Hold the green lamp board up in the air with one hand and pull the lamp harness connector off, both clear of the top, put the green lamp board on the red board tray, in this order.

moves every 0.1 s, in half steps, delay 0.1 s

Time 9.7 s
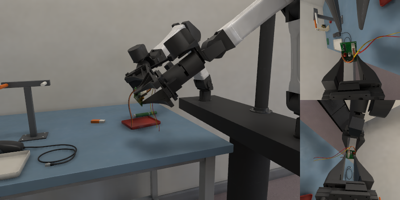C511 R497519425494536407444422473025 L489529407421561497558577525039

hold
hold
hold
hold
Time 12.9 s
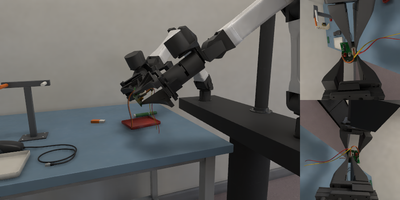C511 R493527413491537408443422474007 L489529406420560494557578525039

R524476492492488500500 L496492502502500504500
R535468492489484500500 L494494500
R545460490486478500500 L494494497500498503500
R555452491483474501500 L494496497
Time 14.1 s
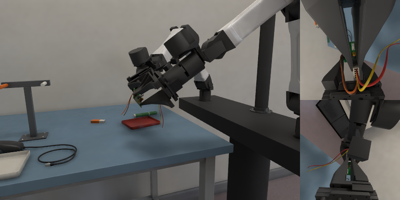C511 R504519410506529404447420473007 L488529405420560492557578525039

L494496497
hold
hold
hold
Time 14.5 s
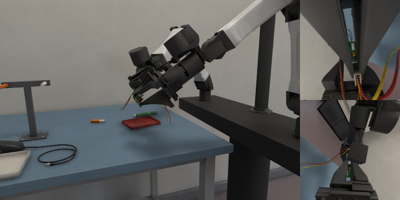C511 R505518411509527404448419472007 L488529405420560492557578525039

hold
hold
hold
hold
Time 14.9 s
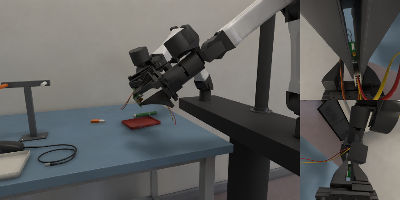C511 R505518411509527404448419472007 L488529405420560492557578525039

hold
hold
hold
hold
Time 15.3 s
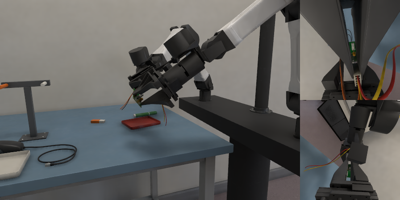C511 R505518411509527404448419472007 L488529405420560492557578525039

hold
hold
hold
R502484513 L496498496
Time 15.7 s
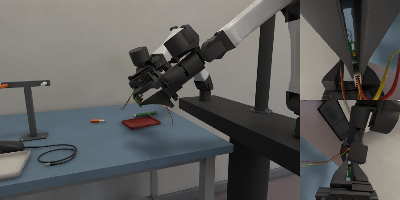C511 R505518411509527404448419472007 L488529405420560492557578525039

R500482527 L496498493
R496478551496498502500 L497500489
R490478575499498499500 L497502486497500503500
R481486597506502497500 L497502489490508499500
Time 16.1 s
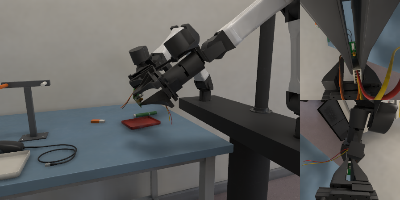C511 R504517415508527404447420473007 L488529404421560491557578526039

R474496613514506491500 L497502494481516496500
R472516624525512485500 L496502504473524494500
R469532633533516479500 L500506514464532489500
R468546637539518473500 L505516521460536484500
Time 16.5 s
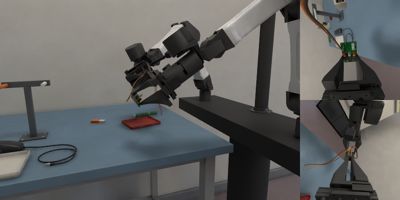C511 R498515431502531405444422473007 L487528403420559491557580517039

R468554637541520470500 L508520527457538482500
R469560638544520467500 L511524532455538480500
R471560640546522466500 L511528535454538479500
R471560643547522467500 L510530539451538479500
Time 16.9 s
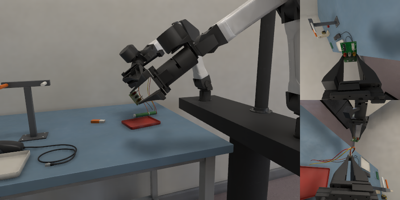C511 R490520451495547412431434469007 L487529407422562493562578493039

R475558644546522469500 L510530542451536479500
R478558647547522467500 L510532548451536479500
R480560645547522467500 L512532552451534479500
R480560645547522467500 L512536555451534479500
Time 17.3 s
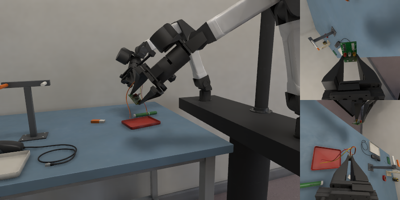C511 R482526471491563423420449468007 L486531415425566494564569466039

R481560644547522467500 L510536556450534481500
R478556644547522467500 L509538561450534481500
R478554644548522466500 L508538568450534481500
R477554642547522464500 L507540575450534481500
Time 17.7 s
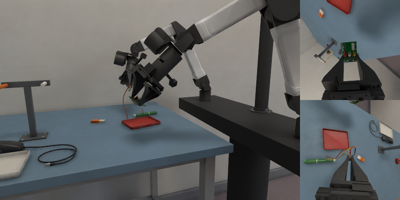C511 R475533491490578438410466472007 L486535426429570493560556443039

R479554642547524464500 L507542580450532481500
R482554642547524464500 L510544586450532481500
R484552641546522466500 L512544590448532482500
R487558625540520469500 L512546593448532482500
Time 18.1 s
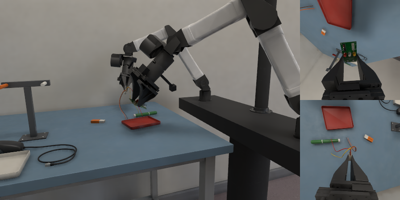C511 R468539512494589455404483480007 L485539442431572490551539423039

R495566605534516472500 L510548594448532482500
R504578572526510478500 L510550597450532481500
R507584545518506484500 L513552594450530481500
R505576524 L517560573457524482500
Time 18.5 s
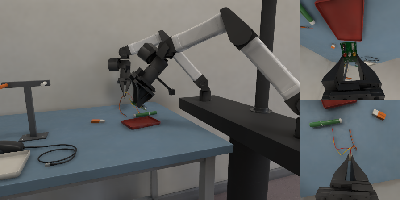C511 R466548526501595469401497486007 L484544461433573488539520410039

R500562514 L521566542463516484500
L524566509470510485500
R492522506 L517556491
R490512505
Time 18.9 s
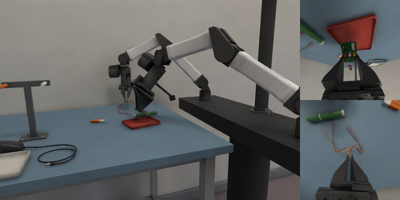C511 R467556528505596472401501487007 L485553471436575483531505405039

L501516490
hold
hold
R497512503501502501508 L495508490497500500508
R497518503 L492512485
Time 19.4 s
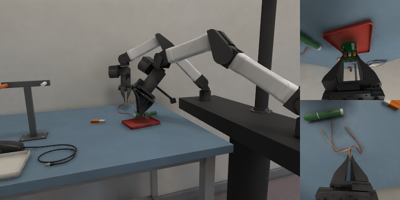C511 R466557528504596472401500487007 L486556470437575481530501405039

R497526503 L489518479
R497530503 L487522482
R494536503 L487524488
R494538503 L486524498
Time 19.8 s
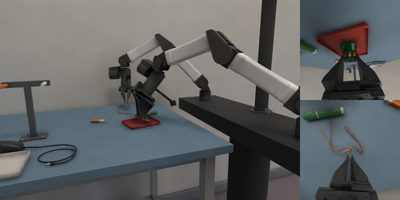C511 R467559528504596472401501487008 L486559467439576479531499405039

R493534502 L489526500502502504508
R492528503 L492528500
R492520503 L494528500
L497524500
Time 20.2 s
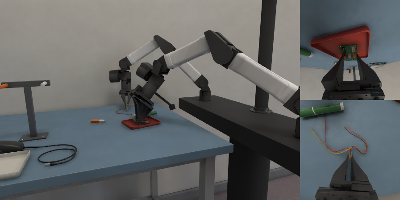C511 R467563528504596472401501487008 L485562466438575480531500405040

L499520501
hold
L501512501
hold
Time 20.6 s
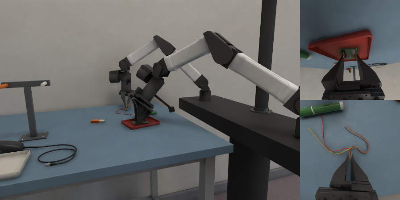C511 R467564528504596471401500487008 L484564466436574480531501405039

hold
R494510503 L503510500
R494510503504502501526 L504508501500500497510
L504508501500500497505
L504508501
hold
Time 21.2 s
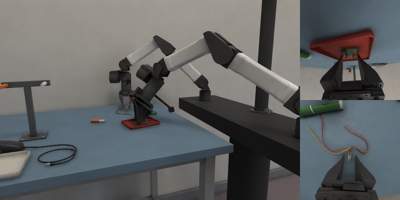C511 R467564528504596472401500487034 L484564466436574480531501405044

R497506503
R497500506 L506502500
R497490506 L506494500500500497507
R496474510 L506476500
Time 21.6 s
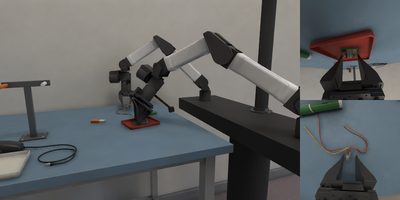C511 R466564528503596472401500487034 L484564466436574480531501405044

R496454516501500499500 L508458500500500497504
R499434521 L516440504
R505416527 L526424505
R511404529 L540418507
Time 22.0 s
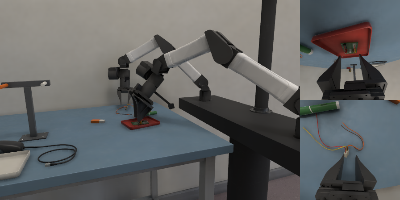C511 R463558530501596473401498489034 L484558467436574480530501405055

R518402531 L548422507498500496500
R522416523 L547436505
R526436519 L540452501
R526460510 L527470498
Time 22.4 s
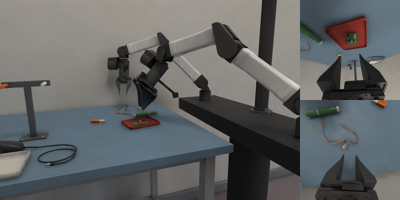C511 R462545535499596473401496489034 L489547469436575482529502404055

R523478505
hold
hold
L503492494
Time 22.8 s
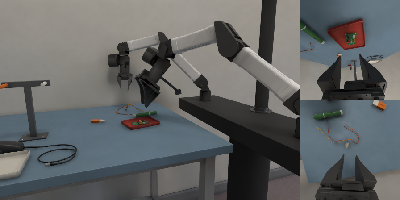C511 R464541535502596472401499488034 L492545470437575481529500404055

hold
hold
hold
hold
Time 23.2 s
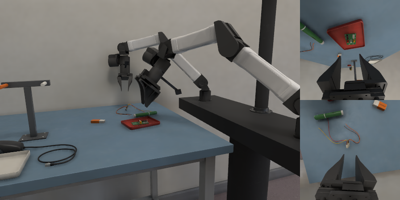C511 R465541535503596472401500488034 L492545469437576481529500404055

hold
hold
hold
hold
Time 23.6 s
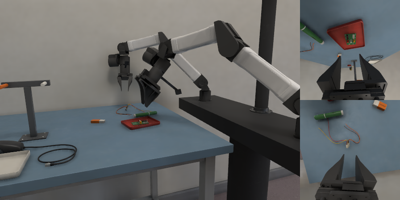C511 R465541535503596472401500488034 L492545469437576481529500404055

done
